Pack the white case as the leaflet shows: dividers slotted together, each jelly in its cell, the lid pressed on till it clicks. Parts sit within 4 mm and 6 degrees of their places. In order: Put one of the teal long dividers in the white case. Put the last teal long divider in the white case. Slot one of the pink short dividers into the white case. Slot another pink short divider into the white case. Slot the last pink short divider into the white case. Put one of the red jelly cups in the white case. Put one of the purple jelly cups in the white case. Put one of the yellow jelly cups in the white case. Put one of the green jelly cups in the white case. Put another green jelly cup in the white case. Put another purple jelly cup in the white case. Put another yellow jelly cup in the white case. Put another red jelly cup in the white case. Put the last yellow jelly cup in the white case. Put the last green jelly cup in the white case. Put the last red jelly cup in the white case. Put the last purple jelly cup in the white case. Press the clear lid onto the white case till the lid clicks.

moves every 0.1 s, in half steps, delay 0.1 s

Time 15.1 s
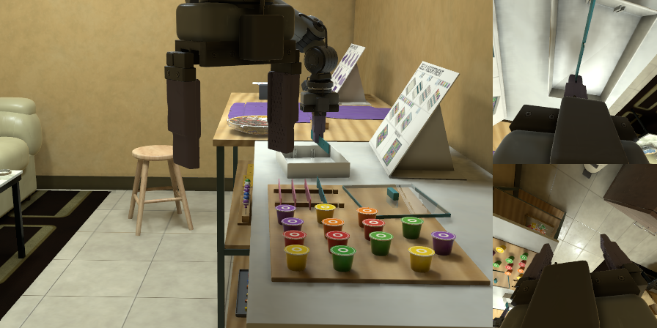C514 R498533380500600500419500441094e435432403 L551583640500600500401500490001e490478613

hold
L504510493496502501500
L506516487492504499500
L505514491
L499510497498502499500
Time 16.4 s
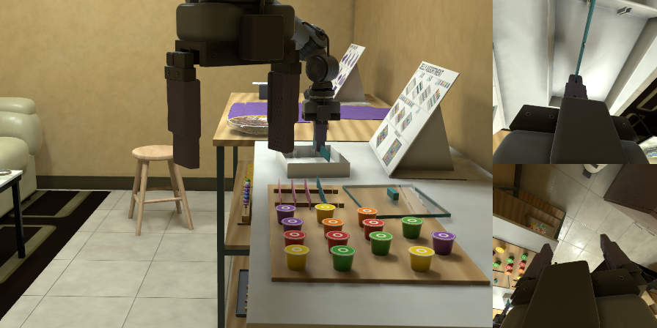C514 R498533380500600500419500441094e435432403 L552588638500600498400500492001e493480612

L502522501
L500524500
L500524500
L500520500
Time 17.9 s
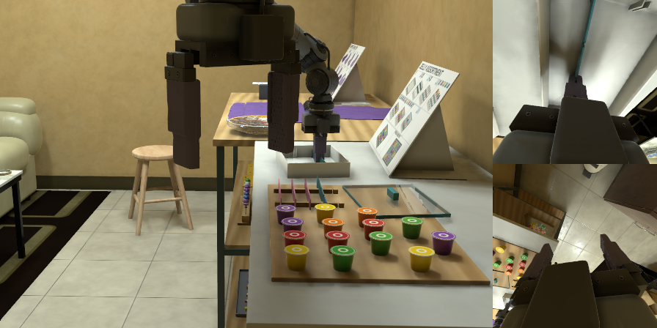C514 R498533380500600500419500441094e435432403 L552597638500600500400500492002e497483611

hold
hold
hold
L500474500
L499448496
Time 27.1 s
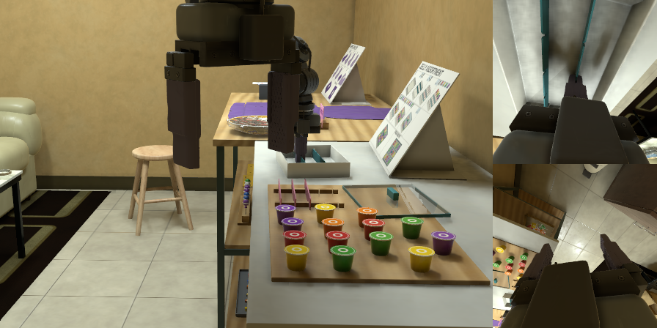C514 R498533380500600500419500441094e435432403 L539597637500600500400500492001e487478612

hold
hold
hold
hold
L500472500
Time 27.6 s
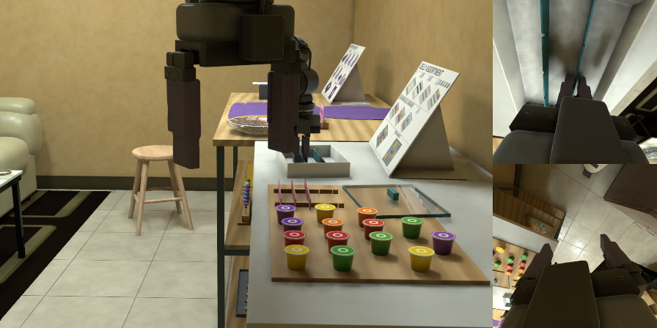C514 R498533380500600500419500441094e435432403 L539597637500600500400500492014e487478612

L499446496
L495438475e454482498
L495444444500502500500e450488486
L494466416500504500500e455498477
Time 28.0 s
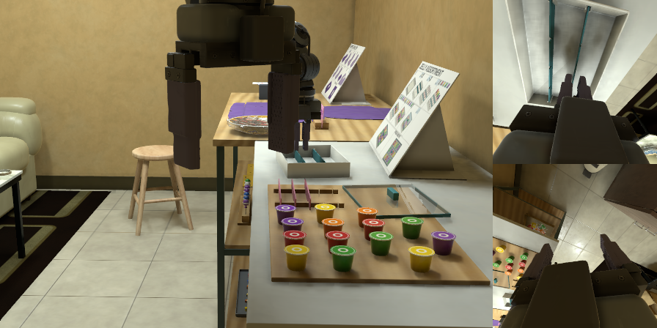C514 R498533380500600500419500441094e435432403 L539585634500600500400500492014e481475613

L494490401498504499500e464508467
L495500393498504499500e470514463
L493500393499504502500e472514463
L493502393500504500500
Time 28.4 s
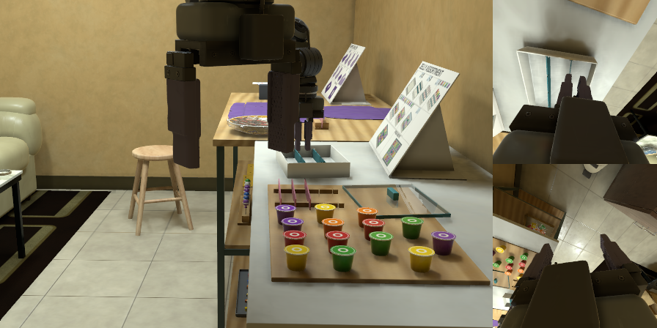C514 R498533380500600500419500441094e435432403 L538583612500600500400500496014e472475606

L495502393500504500500
L494500395500504500500
L496500396500504500500e491506482
L493500394498504499500e500504494
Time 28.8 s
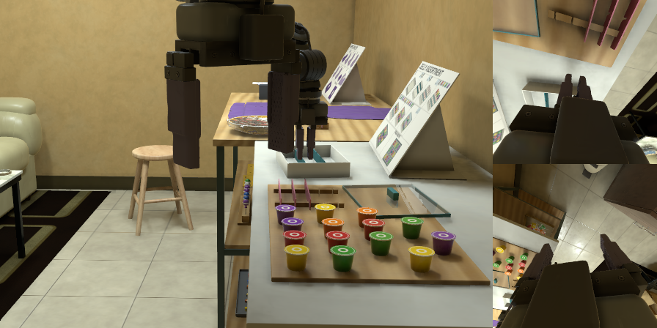C514 R498533380500600500419500441094e435432403 L537583588500600500400500499014e467478599

L494500397498504499500
L494500397500506500500
L493502399500506500500
L495508420
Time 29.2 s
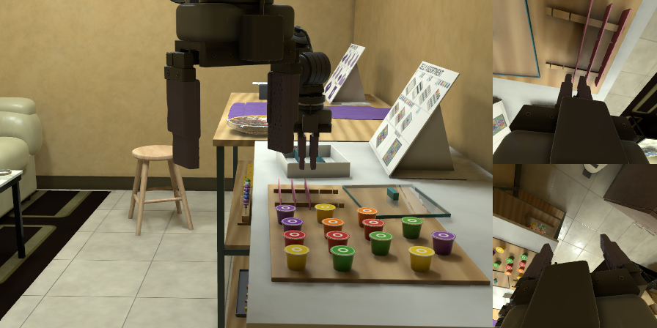C514 R497533380500600500419500441094e435432403 L535583564500600500400500503014e467480596

L497514446
L499512472
L499510491
hold
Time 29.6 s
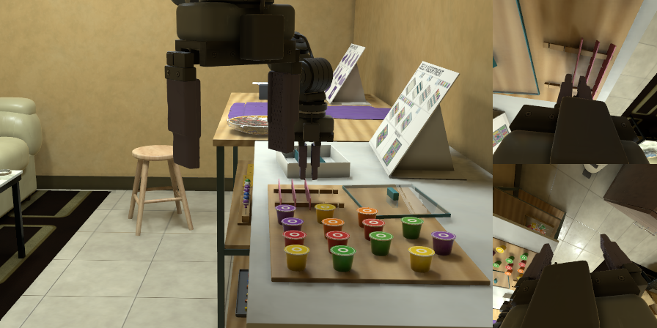C514 R498533380500600500419500441094e435432403 L535585554500600500400500503014e471483596

hold
L502500501
hold
L500504500
L499520496
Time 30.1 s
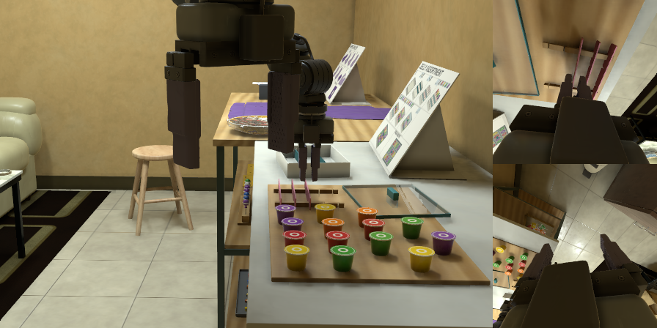C514 R498533380500600500419500441094e435432403 L535586554500600500400500503014e471483596

L500538494500502500500
L499544496
L500538500
L500522500
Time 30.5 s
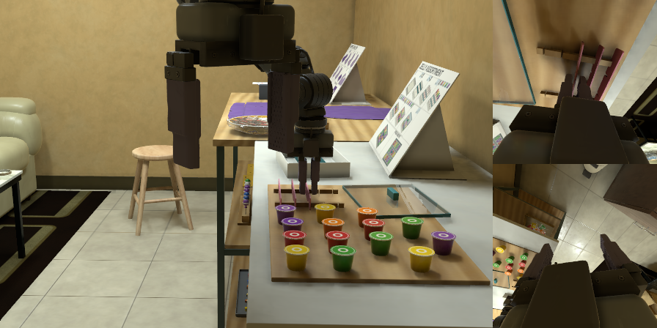C514 R498533380500600500419500441094e435432403 L535594553500600500400500504014e475485596

hold
hold
L500500500500500500486
hold
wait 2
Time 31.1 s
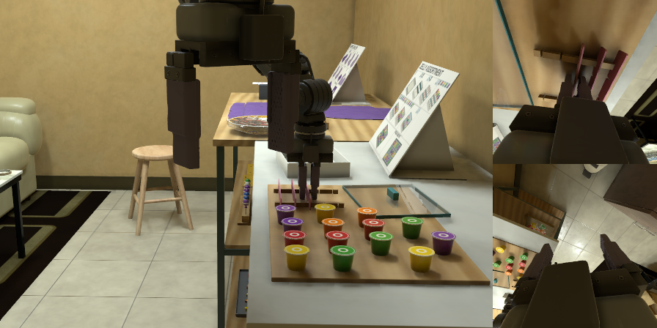C514 R498533380500600500419500441094e435432403 L535596553500600500400500504014e477486595

hold
hold
hold
hold
L500472500
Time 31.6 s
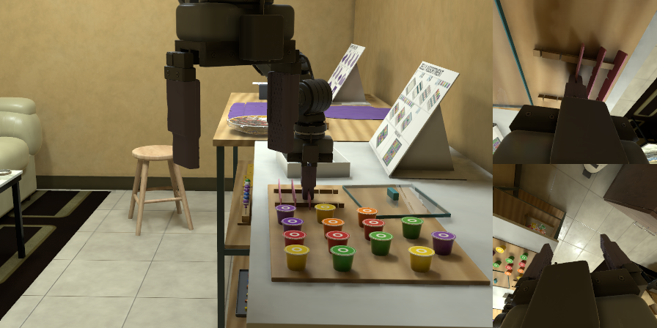C514 R497533380500600500419500441094e435432403 L535596553500600500400500504001e477486595

L501442503
L503428518500498500500e457476496
L503430530500494500500e450478486
L502456539500482500500e469484492
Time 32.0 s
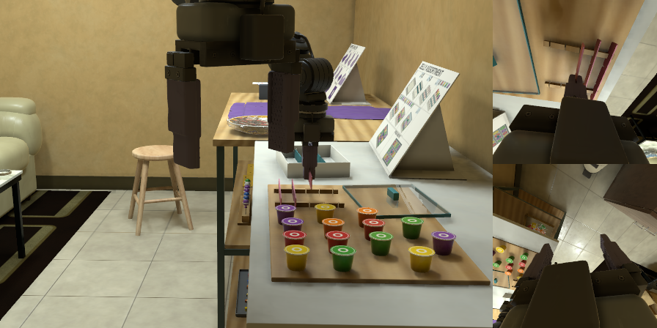C514 R498533380500600500419500441094e435432403 L535585555500600500400500503001e471483596

L505486544500470500500e492492504
L509500556500464500500e504494512
L510502566500462500500e505492516
L510500573500462500500e499496504
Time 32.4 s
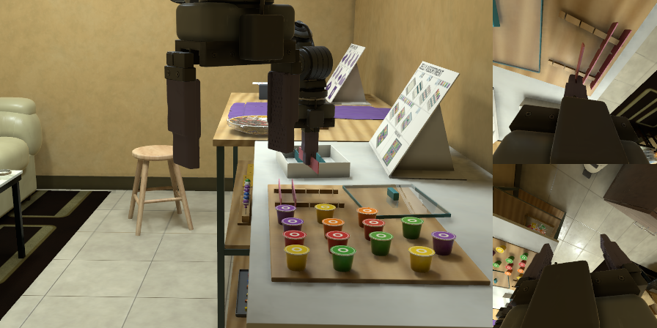C514 R498533380500600500419500441094e435432403 L537580567501600500402501480001e467480596

L510500571499462502500e495504490
L509500568499464502500e499502496
L510500571500464500500e509494518
L510500573500464500500e510496520
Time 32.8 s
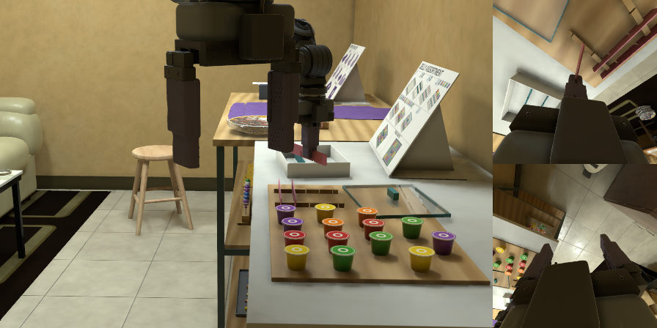C514 R497533380500600500419500441094e435432403 L538580581500600500410500456001e467480596

L510500573500464500500e508502507
L509500570500462500500
L510500571502462501500
L512500571502464501500
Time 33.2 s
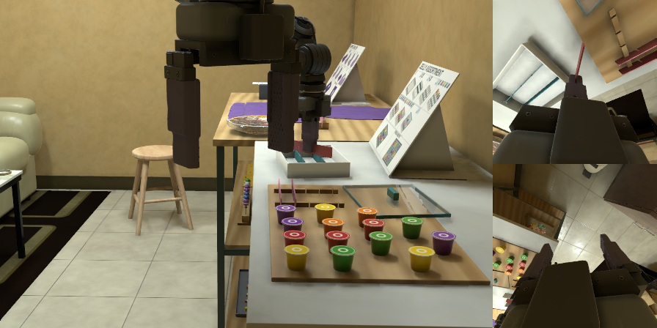C514 R497533380500600500419500441094e435432403 L540580599500600500430500429001e469479599

L510500571500464500500
L509500570500464500500
L509500570500464500500
L511500569500464500500
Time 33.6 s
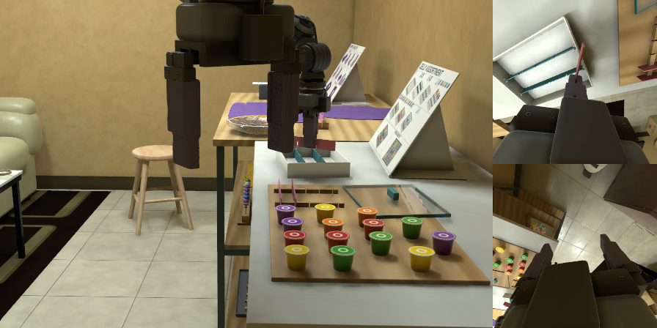C514 R497533380500600500419500441094e435432403 L543580615500600500452500412001e473481601

L510500571500462500500
L510500571500462500500
L510500573502464501500
L510500573502464501500
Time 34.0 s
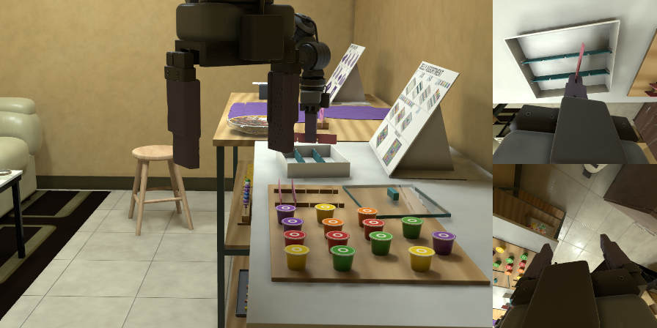C514 R497533380500600500419500441094e435432403 L545580631500600500480500402001e479482604

L509500568500464500500
L509500556500470500500
L506500540502480501500
L503506522502490501500
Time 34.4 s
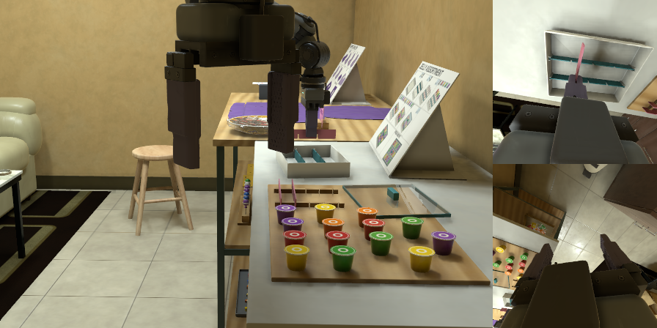C514 R498533380500600500419500441094e435432403 L546580644500600500503500400001e487482608

L500512506500496500500
L500512500
L500510500
L500506500
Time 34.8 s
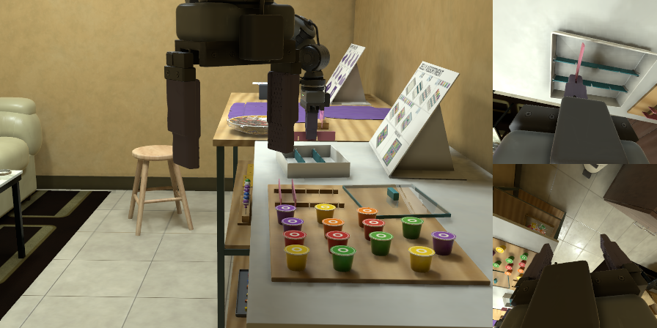C514 R497533380500600500419500441094e435432403 L547582647500600500508500400001e489482609

L500504500
hold
L500502500
hold
hold
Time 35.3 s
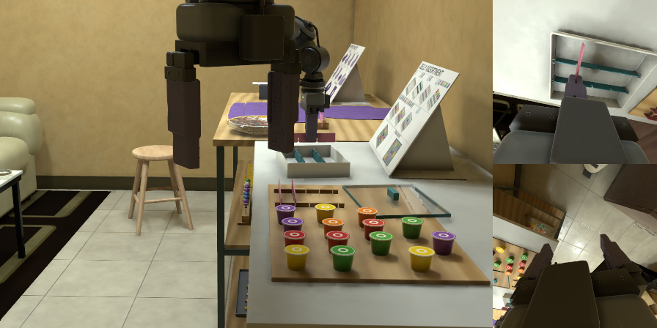C514 R498533380500600500419500441094e435432403 L547583647500600500508500400001e490482609

hold
L502510501500500494500
L504518501501500490500
L500520500501500492500
L500514500
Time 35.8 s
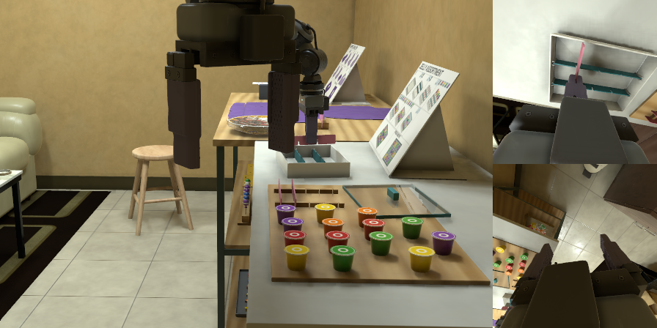C514 R497533380500600500419500441094e435432403 L547585647504600500508500400001e489482608

L498508499500500500500
L496504499501500503500
L496506499501500504500
L500510500500500506500
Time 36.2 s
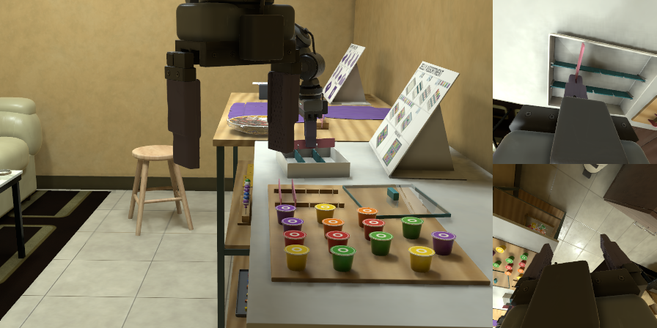C514 R498533380500600500419500441094e435432403 L547587647504600501507500400001e489483608

L500516500
L502518501499500504500
L500524500
L502526501
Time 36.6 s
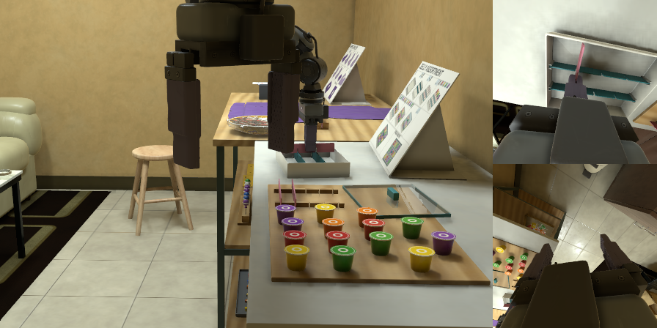C514 R497533380500600500419500441094e435432403 L547591647501600500508500400001e493484608

L500524500
L500518500
L500512500
L500506500
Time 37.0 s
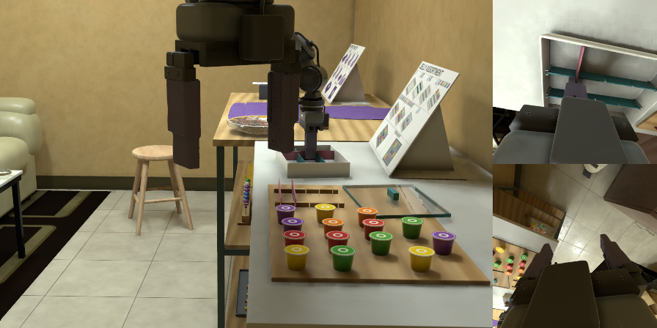C514 R498533380500600500419500441094e435432403 L547596647500600500508500400001e496485608

hold
hold
L500500500500500500513
hold
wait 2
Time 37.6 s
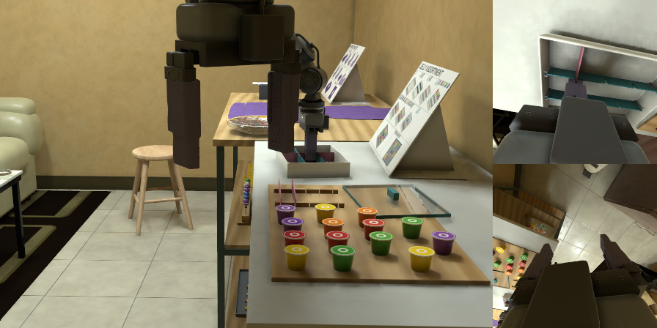C514 R498533380500600500419500441094e435432403 L547597647500600500507500400001e497485608

hold
hold
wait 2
L500474500
L499446497e463494496
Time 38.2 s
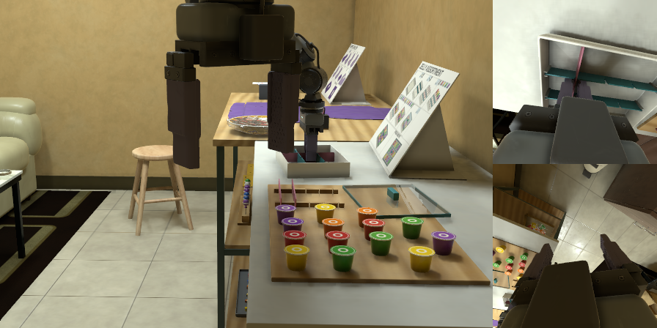C514 R498533380500600500419500441094e435432403 L547597647500600500507500400014e497485608

L495438484500502500500
L491444463500508500500
L490466459500520500500
L492488460500530500500
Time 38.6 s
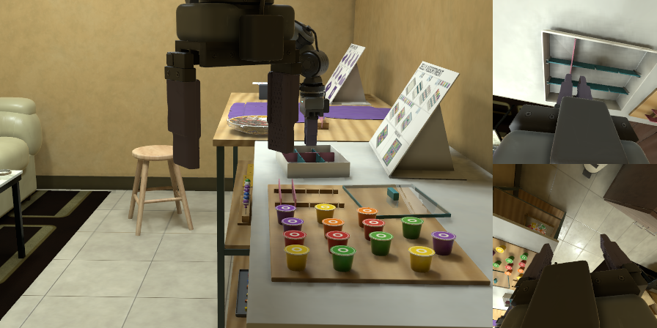C514 R498533380500600500419500441094e435432403 L546584643500600501505501400014e487483606

L492498449498534499500
L485502438498536499500
L482502433500536500500
L485500432500536500500
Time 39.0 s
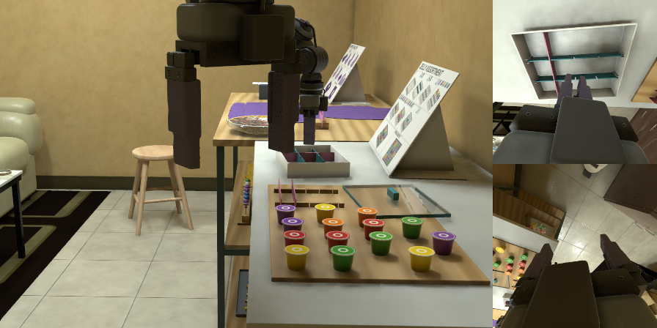C514 R498533380500600500419500441094e435432403 L544583632501600500479500402014e480482604

L486500432500534500500
L486500432500534500500
L485500432500536500500e474496483
L484500434500536500500
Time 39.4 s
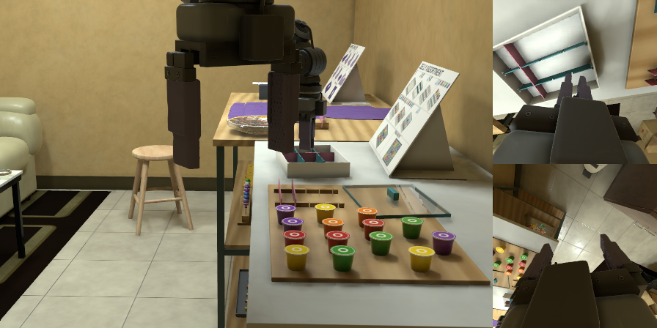C514 R497533380500600500419500441094e435432403 L540583616501600500454501411014e473480601

L486500434498534499500
L486500434498534499500
L486500432500536500500
L485500432500536500500
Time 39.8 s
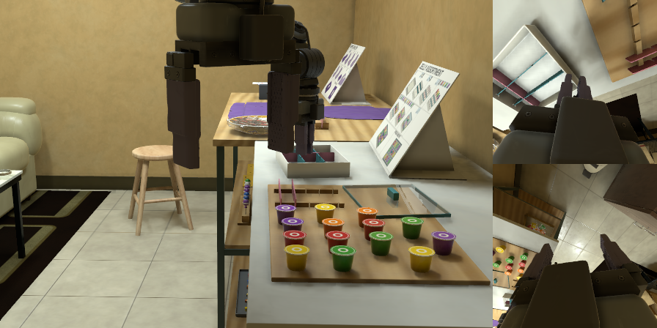C514 R498533380500600500419500441094e435432403 L537583601501600500431500428014e467479598

L485500432500536500500
L486500434500534500500
L486500434500534500500
L486500434500536500500
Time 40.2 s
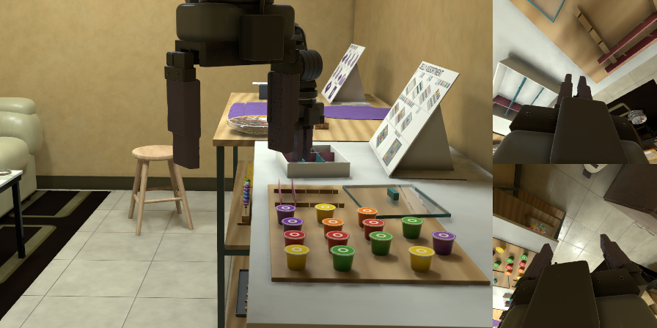C514 R497533380500600500419500441094e435432403 L534583586501600500414500449014e465476598

L486500432500536500500
L484500434500534500500
L485500432500534500500
L485500436500536500500
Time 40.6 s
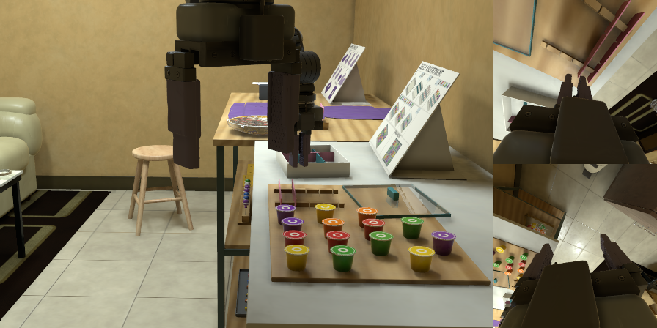C514 R498533380500600500419500441094e435432403 L531583571500600500403500475014e466475601

L490500455500536500500
L492502472500532500500
L494508468497518501500
L492514461497506501500
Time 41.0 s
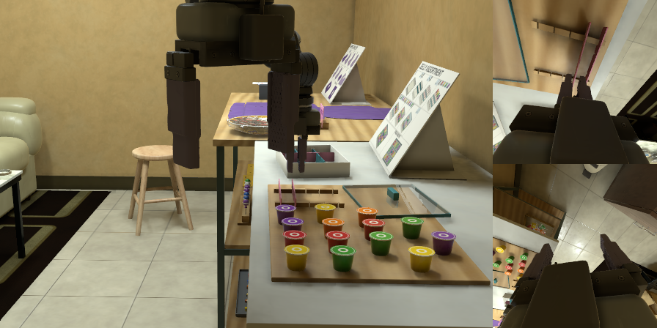C514 R498533380500600500419500441094e435432403 L528583560501600500400500501014e472476606

L494514473e508512490
L498510493e502506492
L500504500e501502498
Le500502500
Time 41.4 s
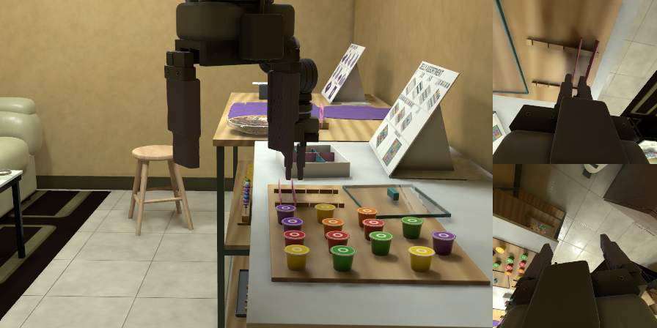C514 R497533380500600500419500441094e435432403 L527585555500600499400500504014e474478605

hold
hold
L499522496
L501542492
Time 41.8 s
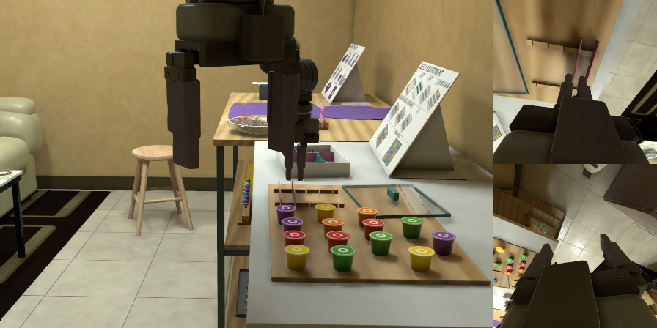C514 R497533380500600500419500441094e435432403 L527586555500600499400500504014e474478605

L502544494
L501538498
L500522500
L500506500
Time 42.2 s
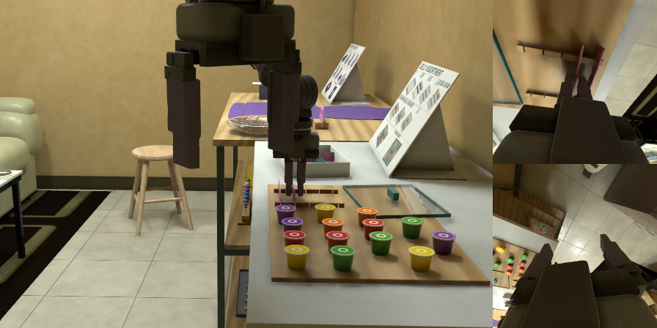C514 R498533380500600500419500441094e435432403 L527594554500600499400500504014e478482603

hold
L500500500502500501486
hold
hold
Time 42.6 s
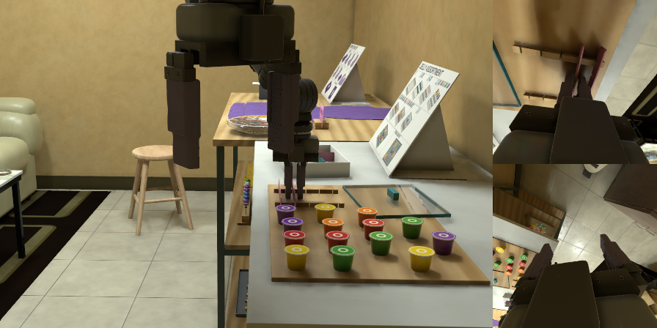C514 R497533380500600500419500441094e435432403 L527596553500600500400500504014e479483603

hold
hold
hold
hold
